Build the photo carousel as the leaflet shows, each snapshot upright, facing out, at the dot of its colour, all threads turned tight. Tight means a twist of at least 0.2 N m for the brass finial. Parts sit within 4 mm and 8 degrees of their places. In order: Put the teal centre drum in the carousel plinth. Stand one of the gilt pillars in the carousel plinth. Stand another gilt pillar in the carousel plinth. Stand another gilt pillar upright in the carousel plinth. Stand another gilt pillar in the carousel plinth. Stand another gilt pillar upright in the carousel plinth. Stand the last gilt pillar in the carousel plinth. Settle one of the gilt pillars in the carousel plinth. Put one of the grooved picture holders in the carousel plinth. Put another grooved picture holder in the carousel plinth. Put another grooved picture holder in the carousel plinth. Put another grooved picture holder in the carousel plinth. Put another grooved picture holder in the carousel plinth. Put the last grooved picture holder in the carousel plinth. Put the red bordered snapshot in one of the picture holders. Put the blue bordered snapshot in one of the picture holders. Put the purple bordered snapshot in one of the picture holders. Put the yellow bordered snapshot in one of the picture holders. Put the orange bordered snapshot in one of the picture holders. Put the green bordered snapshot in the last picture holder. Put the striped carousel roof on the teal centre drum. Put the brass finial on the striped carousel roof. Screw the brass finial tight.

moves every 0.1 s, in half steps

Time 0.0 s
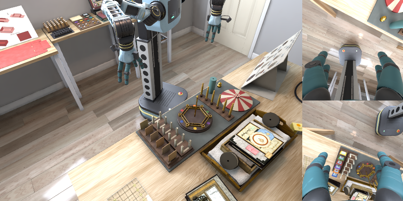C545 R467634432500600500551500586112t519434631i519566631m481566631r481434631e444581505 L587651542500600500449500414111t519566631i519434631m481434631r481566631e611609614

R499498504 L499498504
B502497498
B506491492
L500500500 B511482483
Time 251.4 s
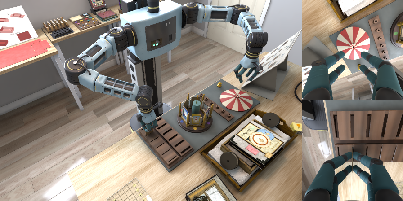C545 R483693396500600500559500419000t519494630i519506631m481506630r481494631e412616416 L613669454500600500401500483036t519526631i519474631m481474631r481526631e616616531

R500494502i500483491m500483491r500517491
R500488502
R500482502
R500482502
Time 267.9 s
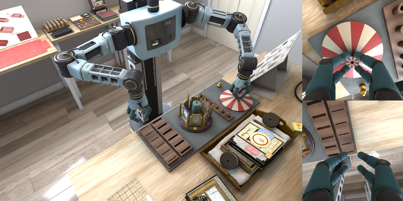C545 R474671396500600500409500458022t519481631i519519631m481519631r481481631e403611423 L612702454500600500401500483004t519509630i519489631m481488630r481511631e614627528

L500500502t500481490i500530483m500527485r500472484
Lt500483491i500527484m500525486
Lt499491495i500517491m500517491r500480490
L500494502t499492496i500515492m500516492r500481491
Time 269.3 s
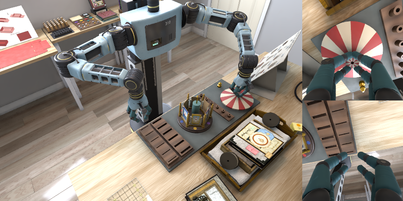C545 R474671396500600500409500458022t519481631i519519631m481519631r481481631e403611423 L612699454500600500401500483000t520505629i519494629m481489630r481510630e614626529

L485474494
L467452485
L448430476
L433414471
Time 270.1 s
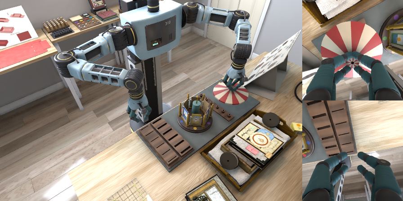C545 R474671396500600500409500458022t519481631i519519631m481519631r481481631e403611423 L594676445500600499401500483000t520505629i519494629m481489630r481510630e613620520

L413410459
L411412459
L411414461
L409422458
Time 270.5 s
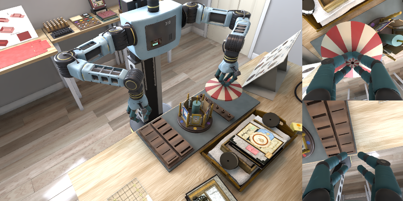C545 R474671396500600500409500458022t519481631i519519631m481519631r481481631e403611423 L579661438500600500402500483000t520505629i519494629m481489630r481510630e609615508

L404442457
L396462453
L391478450
L391488450
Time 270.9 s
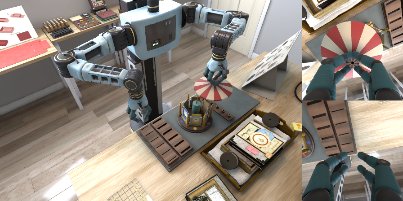C545 R474671396500600500409500458022t519481631i519519631m481519631r481481631e403611423 L562653430500600500401500483000t520505629i519494629m481489630r481510630e601611495

L396492453
L417500462
L442510475
L468516488
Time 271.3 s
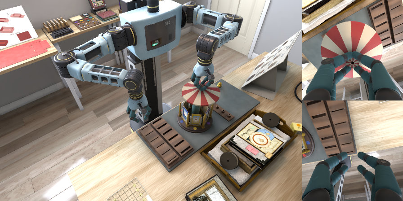C545 R474671396500600500409500458022t519481631i519519631m481519631r481481631e403611423 L547653422500600501401500483000t520505629i519494629m481489630r481510630e590610485

L486512497
hold
hold
hold
hold
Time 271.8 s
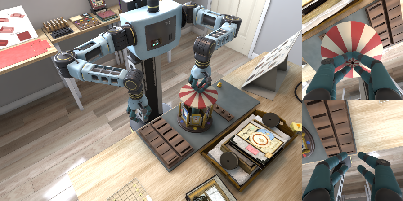C545 R474671396500600500409500458022t519481631i519519631m481519631r481481631e403611423 L545654421500600500401500483000t520505629i519494629m481489630r481510630e589610484

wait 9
L501498504
hold
L501500504
L500504506
L500506508
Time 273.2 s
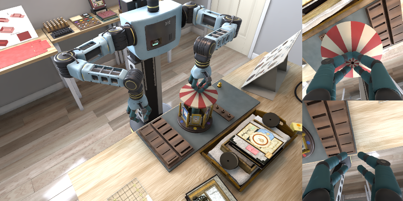C545 R474671396500600500409500458022t519481631i519519631m481519631r481481631e403611423 L545655422500600500401500483000t520505629i519494629m481489630r481510630e589611484

L500506508
L500504506
L499504504
L500506502
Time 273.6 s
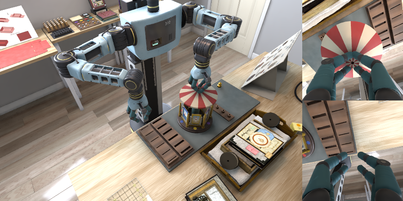C545 R474671396500600500409500458022t519481631i519519631m481519631r481481631e403611423 L545656422500600500401500483000t520505629i519494629m481489630r481510630e590611484

L500508502
L501508504
L501504504
hold
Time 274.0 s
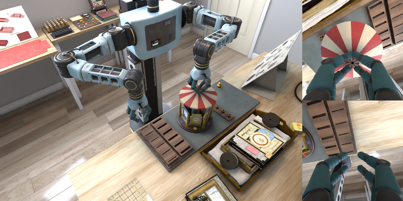C545 R474671396500600500409500458022t519481631i519519631m481519631r481481631e403611423 L545657422500600500401500483000t520505629i519494629m481489630r481510630e590612484

hold
L501518502
L501536502
L501554504
L501562504
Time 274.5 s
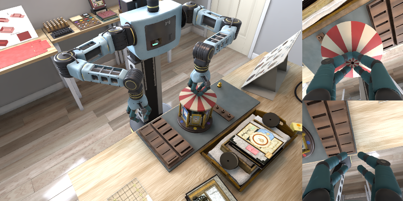C545 R474671396500600500409500458022t519481631i519519631m481519631r481481631e403611423 L545662422500600500401500483000t520505629i519494629m481489630r481510630e590614484

L501552502
L501536502
L501520504
hold
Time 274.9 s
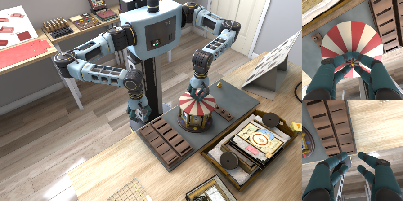C545 R474671396500600500409500458022t519481631i519519631m481519631r481481631e403611423 L545670422500600500401500483000t520505629i519494629m481489630r481510630e590618485

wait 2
Lt499490494i500518489m500520489r500477487
Lt499502499i500504497m500507496r500492495
Lt499516502i500486502m500491501r500509500
Lt499521503i500480503m500485502r500516501
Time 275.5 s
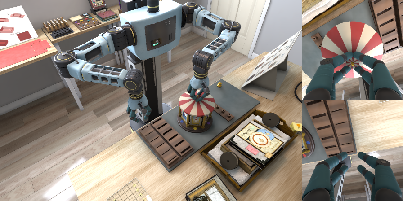C545 R474671396500600500409500458022t519481631i519519631m481519631r481481631e403611423 L545670422500600500401500483005t519512629i519491629m481487630r481514630e590618485

Lt499520503i500477503m500483502r500517501
Lt500510501i500480501m500487501
Lt500503500i500493500m500495500r500505500
L500498502i500500499r500501500
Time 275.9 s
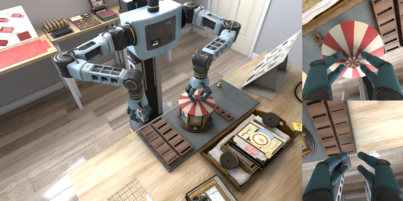C545 R474671396500600500409500458022t519481631i519519631m481519631r481481631e403611423 L545670422500600500401500483040t519527631i519470631m481473631r481528631e590618485

Li500504500m500501500r500499500
Li500503500
Lm500501500r500499500
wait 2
L501478502t500506500i500494500m500494500r500505500
